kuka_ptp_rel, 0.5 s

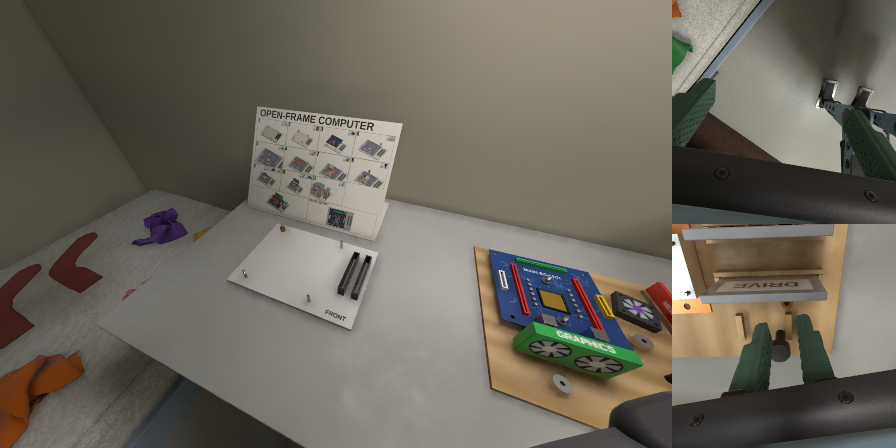R joints 125 95 -82 46 82 -98 -121, 252 -836 95, 0 0 -100, 95 -32 0, 22. L joints 128 94 -86 124 -85 98 -150, 358 460 102, -1 0 -100, 0 -100 0, 110. Torso joints 330. Base. Camera 222 -14 438, 74 -13 -66, -17 -99 0

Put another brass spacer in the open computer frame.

R: PTP_REL {A1 -4.34, A2 -0.23, A3 -6.18, A4 -1.04, A5 7.65, A6 7.27, A7 0.88}
